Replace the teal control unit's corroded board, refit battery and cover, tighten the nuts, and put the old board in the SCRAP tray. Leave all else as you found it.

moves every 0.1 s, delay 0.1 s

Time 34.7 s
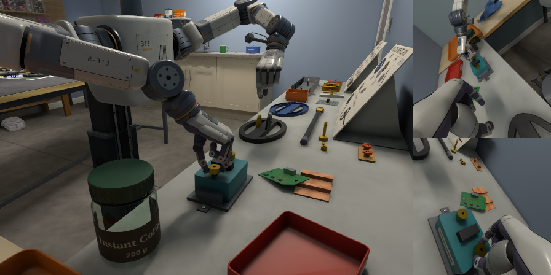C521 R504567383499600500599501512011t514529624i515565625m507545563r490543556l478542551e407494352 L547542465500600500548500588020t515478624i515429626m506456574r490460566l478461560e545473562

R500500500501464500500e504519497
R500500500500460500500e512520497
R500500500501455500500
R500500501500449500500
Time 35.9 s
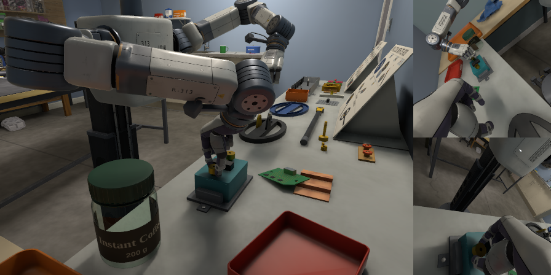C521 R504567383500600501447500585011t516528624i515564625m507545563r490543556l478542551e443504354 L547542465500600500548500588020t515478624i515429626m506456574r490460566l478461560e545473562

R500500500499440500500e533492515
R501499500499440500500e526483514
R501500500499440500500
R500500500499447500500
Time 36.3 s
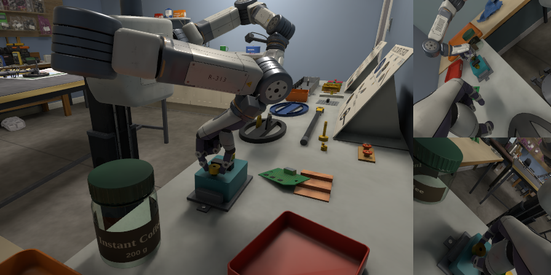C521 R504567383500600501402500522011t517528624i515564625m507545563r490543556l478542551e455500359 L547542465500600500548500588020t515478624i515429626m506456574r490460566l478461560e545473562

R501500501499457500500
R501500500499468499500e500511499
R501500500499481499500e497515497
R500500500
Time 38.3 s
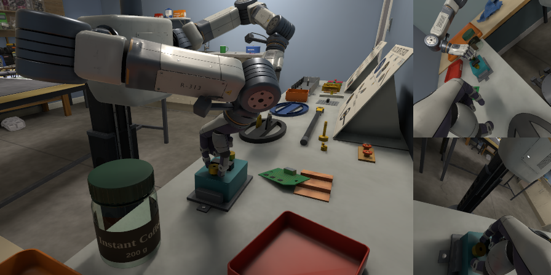C521 R504567383500600499454501589020t515522624i515571626m506544573r490541565l478540558e442503353 L547543465500600500548500588020t515478624i515429626m506456574r490460566l478461560e545473562

R499500500500559499500l501500501
R499500500500559499500e448495495
R499500501500557499500l500499501
R500499501500552499500
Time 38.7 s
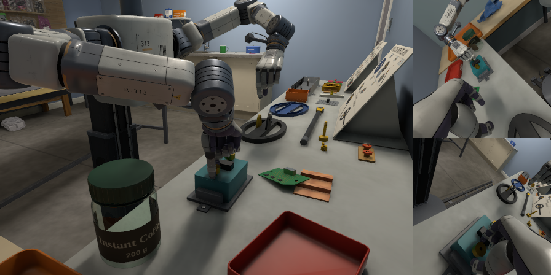C521 R504567383500600499532501595020t515522624i515571626m506543574r490541566l479540559e421503350 L547542465500600500548500588020t515478624i515429626m506456574r490460566l478461560e545473562

R500499501500547499500l500500501
R500500500500543499500
R499500500500541499500
R500500501501540499500
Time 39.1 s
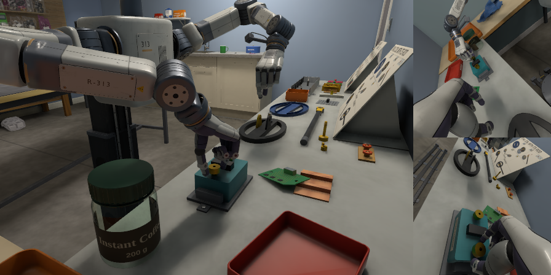C521 R504567383500600499583501556020t515522624i515571626m506543574r490540566l479539560e408502351 L547542465500600500548500588020t515478624i515429626m506456574r490460566l478461560e545473562

R500500501501540500500
R500500501500541500500
R500500500500541500500
R501500500500543499500
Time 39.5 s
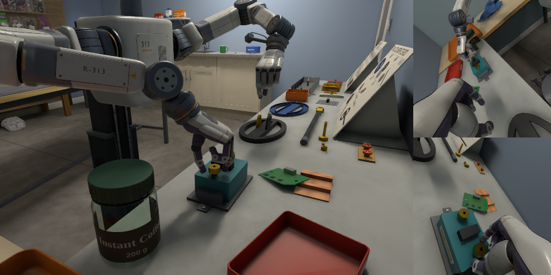C521 R504567383500600500600500505020t515522624i515571626m506543574r490540566l479539560e404502352 L547542465500600500548500588020t515478624i515429626m506456574r490460566l478461560e545473562

R501500500500548499500e531496497
R501499500500552499500
R501500499500556500500
R501501500500559501500e566499505
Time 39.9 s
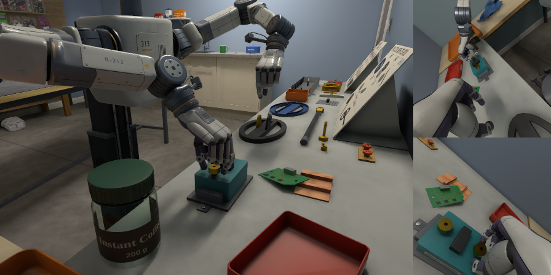C521 R504567383501600500584499446020t515522624i515571626m506543574r490540566l479539560e415502350 L547542465500600500548500588020t515478624i515429626m506456574r490460566l478461560e545473562

R501501500500560501500
R501500500500559501500e564499515
R500501500500559501500e556488517
R500500500500560501500e553472522
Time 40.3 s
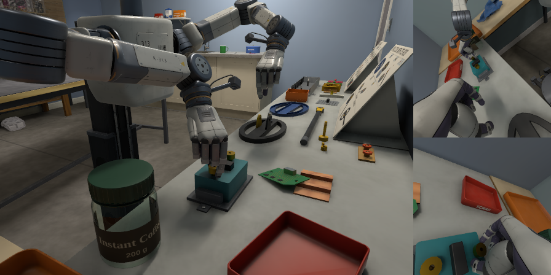C521 R504567383501600500522500402020t515522624i515571626m506543574r490540566l479539560e438502353 L547542465500600500548500588020t515478624i515429626m506456574r490460566l478461560e545473562

R500500500500559501500e544466523
R500499500500554501500e533468521
R500499501501538501500
R501501504501520502500t500498500e515481513
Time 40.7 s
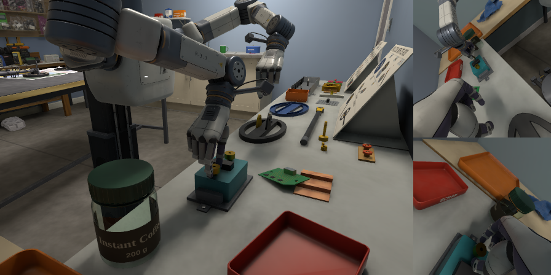C521 R504567383501600499447500415018t515524624i515571626m506543574r490540566l479539560e456491360 L547542465500600500548500588020t515478624i515429626m506456574r490460566l478461560e545473562

R500502505502510502500e519453527
R500500500500510500500e522434540
R500498498500512499500t499495501e517443539
R501498498500511500500t499495501e513464531
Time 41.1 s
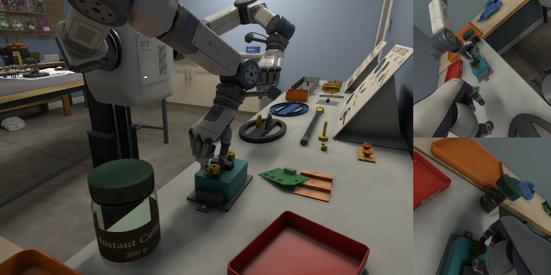C521 R504568384500600500430500429017t515525624i515571626m506543574r490540566l479539560e463476369 L546542465500600500548500588020t515478624i515429626m506456574r490460566l478461560e545473562

R500499499500510501500e511478524
R500500498500508500500e508486517
hold
Rt501500500
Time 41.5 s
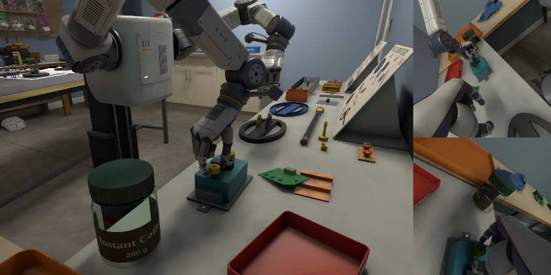C521 R504567383500600499421500439020t515522625i515571626m506543574r490540566l479539560e467465379 L547542465500600500548500588020t515478624i515429626m506456574r490460566l478461560e545473562

Rt500501500
Rt500501500
Rt500506500i500493500
R500500500
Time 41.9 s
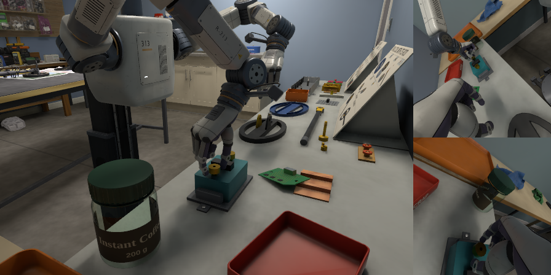C521 R504567383501600499420500440020t515522625i515571626m506543574r490540566l479539560e468464380 L547542465500600500548500588020t515478624i515429626m506456574r490460566l478461560e545473562

Rt500506500i500493500
Rt500505500i500498500
Rt500502499i501495499
Rt501508498i502489497m500500499r500500499l500500499
Rt501514496i503482495m500500497r500500497l501500497
Rt501517495i503480494
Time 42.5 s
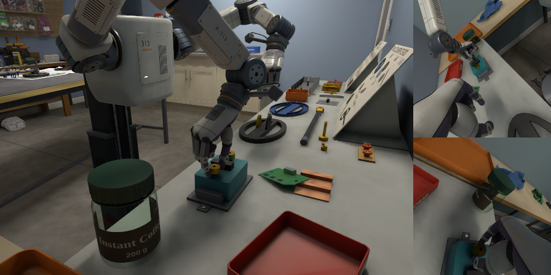C521 R504567383501600499420500440011t515528624i516565626m506543573r490541565l479539559e468465380 L547542465500600500548500588020t515478624i515429626m506456574r490460566l478461560e545473562

R501500500500497500500m500500497r500500497l501500497
R501500501500484500500m500500497r500500497e493506490
R501500501500469500500m500500497r500500497l500500498e485514477
R500500500500455500500t502516495i502481493m500500497r500500497l500500498e475524465
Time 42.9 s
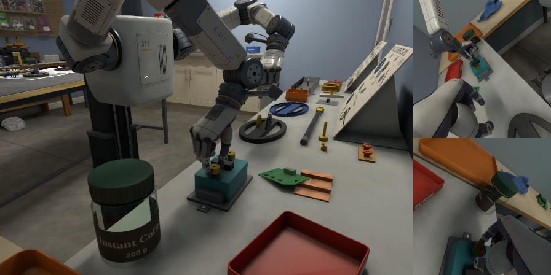C521 R504567383500600499428500430010t515529624i516565626m506544569r490540561l479539556e467465379 L547542465500600500548500588020t515478624i515429626m506456574r490460566l478461560e545473562

R500500500500446500500e466532458
R500500501500441500500m500500497r500501497l500501498e457540455
R500500502500441499500e448545456
R500499501500441499500m500500497l500501498e441540463
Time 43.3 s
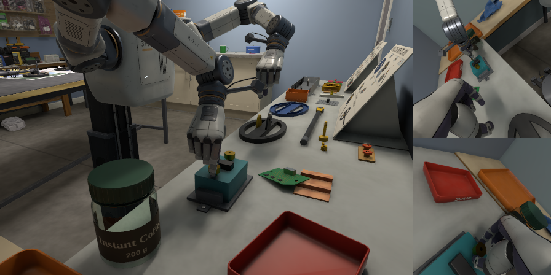C521 R504567383500600500502500400010t516529624i515565626m506544565r490541558l479540553e449481360 L547542465500600500548500588020t515478624i515429626m506456574r490460566l478461560e545473562

R500499501500441499500m500501498r499501498e434535470
R500499501500441500500e431529478
R500499501500441499500m500501499r500501499l500501499e428528485
R500499501500443499500
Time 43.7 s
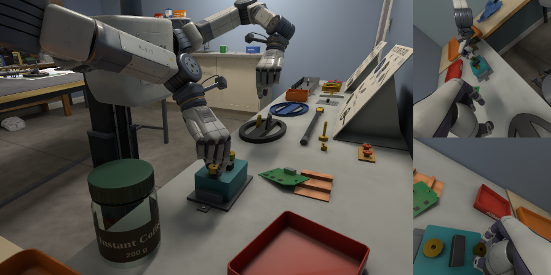C521 R504567383499600500565500424010t516529624i515565626m506545563r490542556l478541552e430491352 L547542465500600500548500588020t515478624i515429626m506456574r490460566l478461560e545473562

R500499501500445499500
R500499501500450500500
R500499501500457500500
R500500501501460500500e485497501
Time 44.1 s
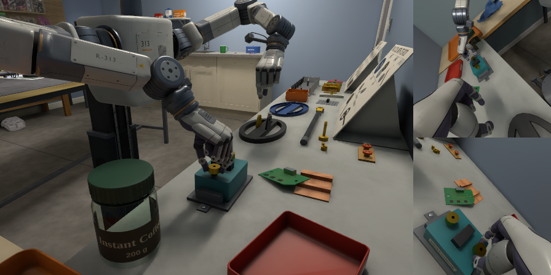C521 R504567383500600499599500485011t516529624i515564626m506545563r490542556l478542551e409497351 L547542465500600500548500588020t515478624i515429626m506456574r490460566l478461560e545473562

R500499501501463500500
R500499500500464500500e498504499
R500499500500464500500e502512498
R499499500500461500500e509517498
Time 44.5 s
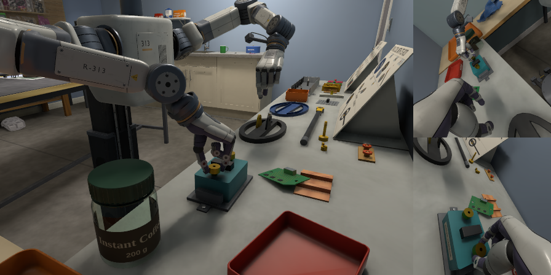C521 R504567383500600499594500534011t516529624i515564626m506545563r490542556l478542551e406497352 L547542465500600500548500588020t515478624i515429626m506456574r490460566l478461560e545473562

R500499500500457500500e516520497
R500499500500453500500
R499499500500448500500
R500499500500444500500
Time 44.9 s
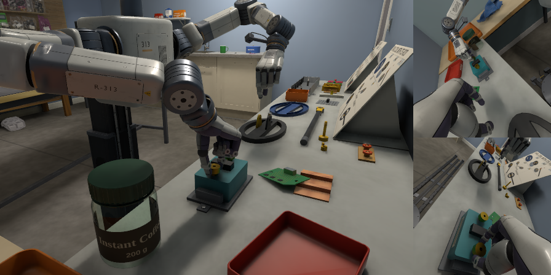C521 R504567383500600499560501580011t516529624i515564626m506545563r490542556l478542551e412504351 L547542465500600500548500588020t515478624i515429626m506456574r490460566l478461560e545473562

R500499500500440500500
R500499500500440500500
R500499500499441500500
R500499500499440500500e552494513
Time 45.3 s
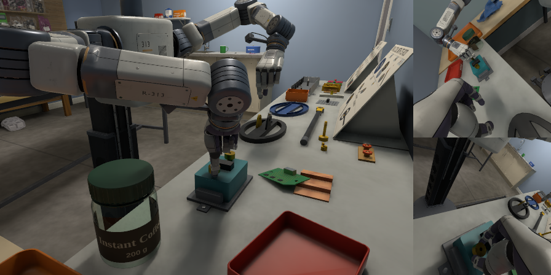C521 R504567383501600500486500599011t516529624i515564626m506545563r490542556l478542551e430506351 L547542465500600500548500588020t515478624i515429626m506456574r490460566l478461560e545473562

R500499500499440501500
R500499500499441501500t499516495r499501500e541489515
R500499500499441500500
R500497500498440500500e531482515
